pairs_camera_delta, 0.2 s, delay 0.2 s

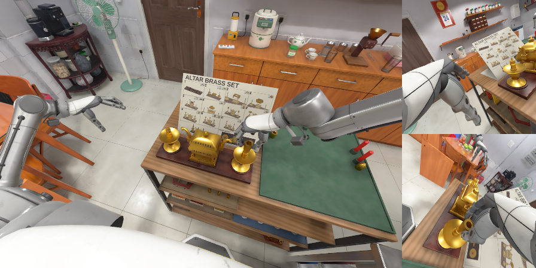R 173 38 580, 1 63 78, -91 -31 26, 31, tips 15 27 135, 26 75 136, 7 74 135, -11 44 71. L -374 -68 667, 44 47 77, -55 81 -18, 104, tips 9 10 133, 25 -112 135, 6 -113 135, -11 -113 131. Base. Camera 652, 0 -63 -77

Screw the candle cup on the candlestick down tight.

R: position x=-1 y=+0 z=+0 rotation rx=-0.6 ry=-33.0 rz=-40.2 grip=-1 thumb thumb_x=+0 thumb_y=+0 thumb_z=+0 ring ring_x=+0 ring_y=+0 ring_z=+0 | L: position x=+0 y=+0 z=+0 | base forward=+0 left=+0 turn_left=+0.0
